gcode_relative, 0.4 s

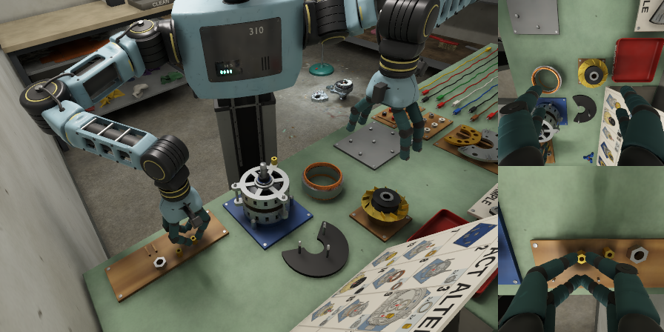R 443 -183 33, -1 0 -100, 49 -87 0, 6, tips 18 -10 129, 19 12 130, -19 5 128, -19 -5 128. L 423 240 221, 0 0 -100, 87 49 0, 110, tips 19 63 131, 19 -63 131, -19 -63 131, -19 63 132. Base. Camera 917 -51 611, -76 3 -65, 11 99 -9

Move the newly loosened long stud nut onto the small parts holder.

T1 G91 G1 X-0.6 Y-0.1 Z-1.2 A0.0 B0.0 C0.0 S16.3
T1 M100 (thumb) -0.1 -19.7 8.7
T1 M100 (index) 0.0 30.9 16.8
T1 M100 (middle) 0.0 25.4 14.5
T1 M100 (ring) 0.0 -25.4 14.4
T2 G91 G1 X0.0 Y0.0 Z0.0 A0.0 B0.0 C0.0 S109.8
